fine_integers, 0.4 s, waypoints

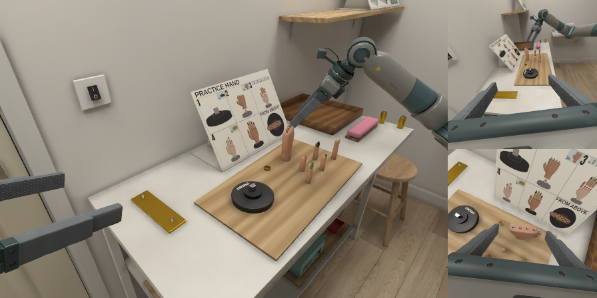R 661 -494 190, 53 19 -82, 33 -94 0, 116. L 609 210 311, 18 -92 -36, -98 -19 0, 128. Base. Camera 257 271 555, 61 -61 -51, -72 -70 -3
66139,-49384,19036,-28663,-4822,-8901,11609,60936,21003,31069,16423,-13475,11254,12800,0,0,0

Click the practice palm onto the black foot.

66690,-49717,17594,-28627,-4964,-8910,11609,60941,21034,31063,16415,-13478,11264,12800,-18,82,-2
